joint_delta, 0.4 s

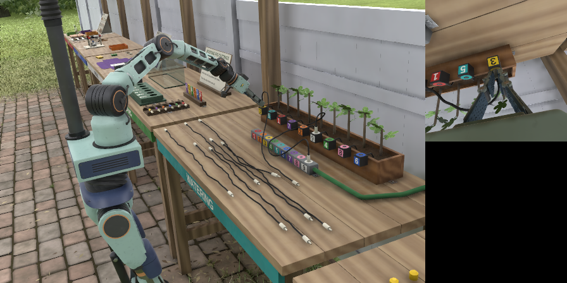R joints -44 68 -24 55 -14 24 52, 775 353 982, 70 -1 -72, 1 100 0, 10. Torso joints 441. Base. Camera -160 -1485 1595, 32 88 -36, 92 -38 -9

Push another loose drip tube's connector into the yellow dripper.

R499500501512503492499490 T498 B500500500
